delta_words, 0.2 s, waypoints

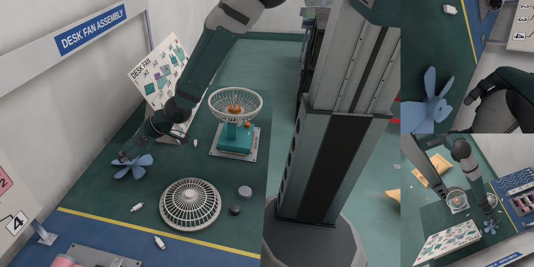R -243 538 581, -52 68 52, -63 10 -77, 30, tips 15 16 124, 15 77 125, 6 44 74. Base. Camera 608, -2 63 78, 100 4 0

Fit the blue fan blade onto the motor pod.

R right 2 down 1 near 1 tipnear 13 cw 11 tipright 1 open 4t500497500i500503500m500500501 B500500500
